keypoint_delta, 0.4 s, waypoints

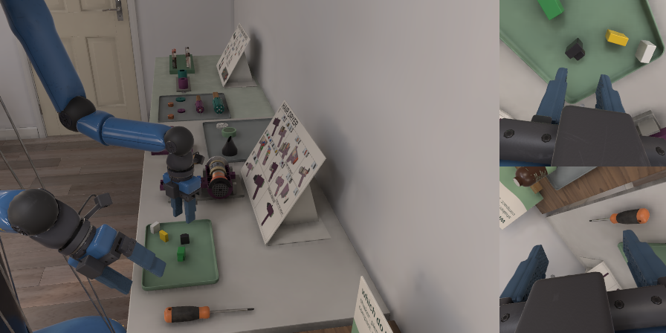R -198 588 626, 69 72 10, -72 65 24, 94. L -175 718 1008, -1 100 0, -79 -1 61, 38. Base. Camera 802, 0 49 87, 100 -1 0

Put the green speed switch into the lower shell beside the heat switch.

R501499500 L499520429538501520466499476 B501500500
